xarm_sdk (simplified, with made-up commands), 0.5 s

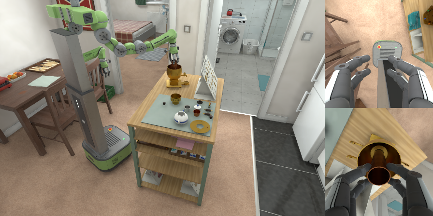R 633 -452 1106, 9 -5 -99, 44 90 0, 33, tips 19 -24 145, 18 25 146, -18 23 145, -18 -23 145. L 237 134 939, 0 0 -100, 0 -100 0, 40, tips 18 28 146, 18 -28 146, -18 -28 146, -18 28 146. Base. Camera -721 -1493 1794, 61 54 -58, 66 -76 -2
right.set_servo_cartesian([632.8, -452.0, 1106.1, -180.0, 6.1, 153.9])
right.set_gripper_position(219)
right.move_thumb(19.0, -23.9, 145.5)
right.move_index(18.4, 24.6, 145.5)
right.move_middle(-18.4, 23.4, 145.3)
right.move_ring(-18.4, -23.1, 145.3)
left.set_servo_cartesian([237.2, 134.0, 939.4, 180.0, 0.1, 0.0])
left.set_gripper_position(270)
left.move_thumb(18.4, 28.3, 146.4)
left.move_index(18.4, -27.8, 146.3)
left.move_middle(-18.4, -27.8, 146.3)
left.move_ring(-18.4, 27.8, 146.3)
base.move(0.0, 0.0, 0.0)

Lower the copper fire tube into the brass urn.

right.set_servo_cartesian([633.5, -451.0, 1103.4, -180.1, 5.4, 153.9])
right.set_gripper_position(120)
right.move_thumb(18.1, -5.1, 137.9)
right.move_index(18.4, -4.3, 133.6)
right.move_middle(-18.4, -2.9, 134.5)
right.move_ring(-18.4, 3.7, 134.1)
left.set_servo_cartesian([236.9, 134.1, 939.5, 179.9, 0.1, 0.0])
left.set_gripper_position(269)
left.move_thumb(18.4, 28.0, 146.3)
left.move_index(18.4, -27.5, 146.3)
left.move_middle(-18.4, -27.5, 146.3)
left.move_ring(-18.4, 27.5, 146.3)
